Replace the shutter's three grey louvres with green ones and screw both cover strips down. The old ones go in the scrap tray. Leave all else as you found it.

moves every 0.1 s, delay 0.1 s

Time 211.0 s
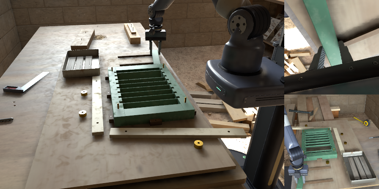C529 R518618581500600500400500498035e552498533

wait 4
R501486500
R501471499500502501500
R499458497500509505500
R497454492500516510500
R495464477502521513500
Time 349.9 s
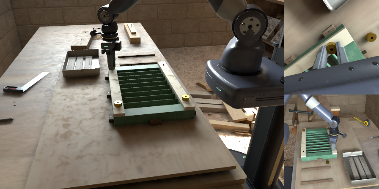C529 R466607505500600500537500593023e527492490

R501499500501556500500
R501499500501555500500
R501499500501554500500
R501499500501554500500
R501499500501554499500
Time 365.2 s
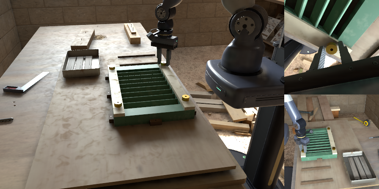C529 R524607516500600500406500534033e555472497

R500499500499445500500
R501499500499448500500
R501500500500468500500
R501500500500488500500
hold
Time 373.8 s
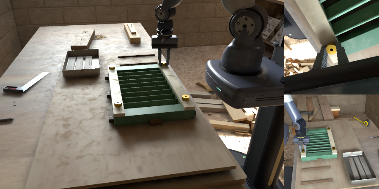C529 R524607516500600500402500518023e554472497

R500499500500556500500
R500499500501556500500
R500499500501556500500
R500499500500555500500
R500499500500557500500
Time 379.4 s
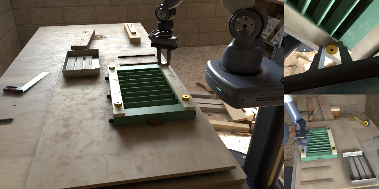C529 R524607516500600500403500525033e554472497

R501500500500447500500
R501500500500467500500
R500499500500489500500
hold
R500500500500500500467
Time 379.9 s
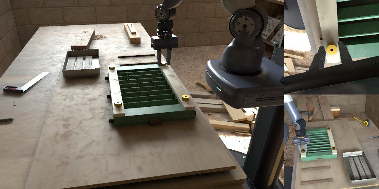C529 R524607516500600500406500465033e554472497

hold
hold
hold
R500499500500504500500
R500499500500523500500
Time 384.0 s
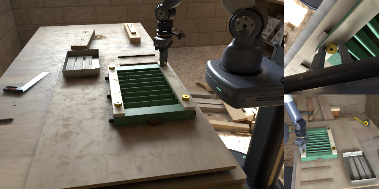C529 R524607516500600500464500407033e554472497

R501500500500459500500
R500500499500451500500
R500500499500449500500
R501500500500448500500
R501500500499448500500
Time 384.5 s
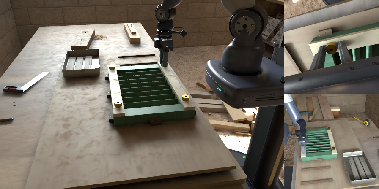C529 R524608515500600500541500409033e554472497

R500499500499449500500
R500499500500448500500
R500500500500448500500
R501500500500449500500
R500500500499448500500
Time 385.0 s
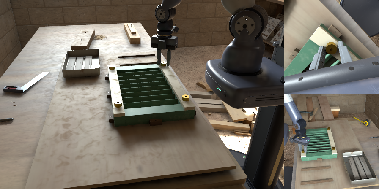C529 R524608515500600500598500482033e554472497

R500500500499449500500
R500500500500448500500
R501499500500448501500
R501499500499448500500
R500500500500448500500
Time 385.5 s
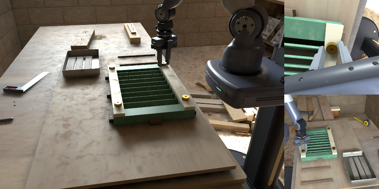C529 R524607515500600500571500570033e554472497

R500500500500447500500
R501500500500448500500
R500499500500449500500
R500499500500452500500
R500500500500470500500
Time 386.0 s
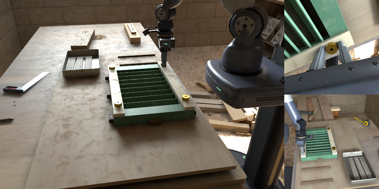C529 R524607515500600500482500598033e554472497

R500500500500489500500
hold
R501500500500500500467
R501500500
hold
hold
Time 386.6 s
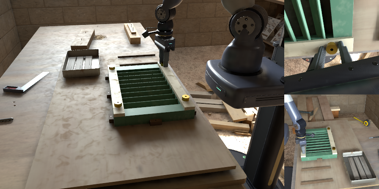C529 R524608515500600500465500593033e554472497

hold
hold
hold
hold
R500499500500504500500
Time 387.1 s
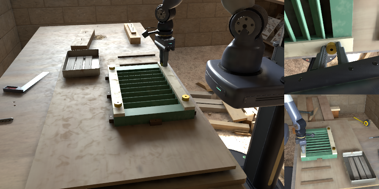C529 R524608516500600500465500594023e554472497

R500500500500523500500
R500500500500543500500
R500500500500553500500
R500500500500556500500
R500500500500555500500
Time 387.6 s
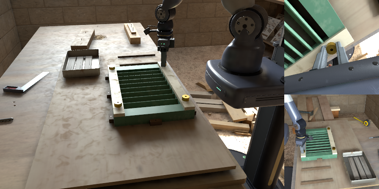C529 R524608516500600500528500596023e554472497

R500500500500554500500
R500500500500554500500
R500500500501555500500
R500500500501555500500
R501500500500554499500
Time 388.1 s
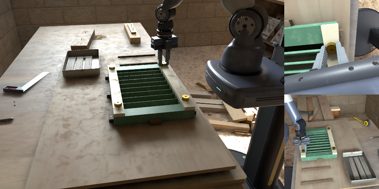C529 R524608516500600500599500516023e554472497

R501500500500555499500
R501500500500555499500
R501500500500556499500
R501500500500554499500
R501500500500554499500
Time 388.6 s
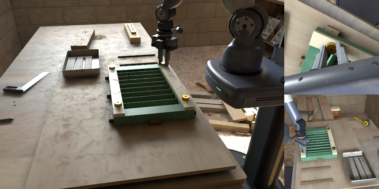C529 R524608516499600500565500424023e554472497

R501500500500555499500
R501500500500555499500
R501500500500552499500
R500500500500534500500
R500500500500514500500
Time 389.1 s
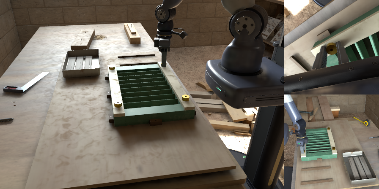C529 R525608516500600500487500401025e554472497

hold
hold
R500500500500501500513
hold
hold
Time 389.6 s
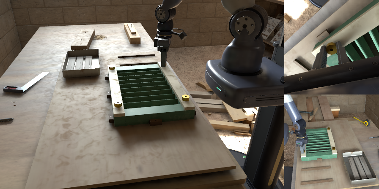C529 R524608516500600500481500402033e554472497

hold
R500497500
R501489500
R501478500
R504467500
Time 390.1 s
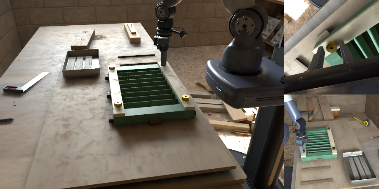C529 R525603516500600500481500402037e558470495

R506460501500500500540
R509457501500500500540
R510456501500500500540
R510456501500500500540
R510458502500500499540
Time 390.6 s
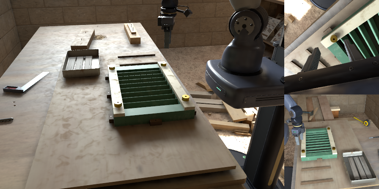C529 R529580516499600500481500402068e578461483

R509465502500500499540
R506475501500500500533
R503486500
hold
R500500501
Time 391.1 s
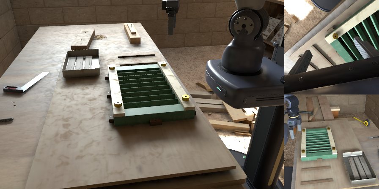C529 R532568516500600500481500402110e587459477

hold
hold
hold
hold
hold
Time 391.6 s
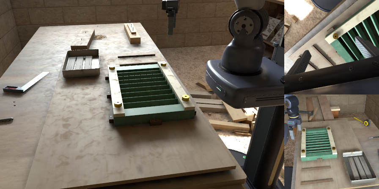C529 R532568517500600500481500402110e587459477

hold
hold
hold
hold
hold
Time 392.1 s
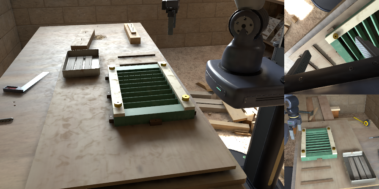C529 R532568517500600500481500402110e587459477

done
